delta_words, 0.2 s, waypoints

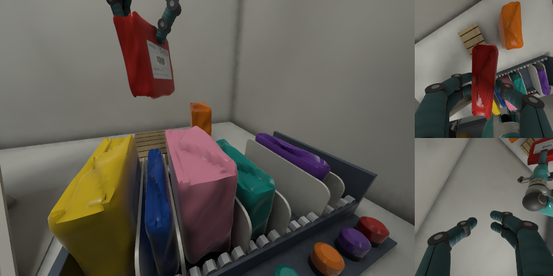R 94 -441 353, -52 50 69, -59 37 -72, 23, tips 0 -21 145, 12 19 146, -12 20 147. L -112 -72 317, -8 100 -3, 99 8 -13, 33, tips 0 25 145, 12 -25 146, -12 -25 146. Base. Head -5 24. Camera 203, 0 41 91, 100 0 0

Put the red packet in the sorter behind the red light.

R right 0 tipaway 0 open 1t500500500i500500500m500500500 L right 114 up 4 near 32 ccw 11 tipleft 2 close 15t500475490i500519494m500520494 B500500500
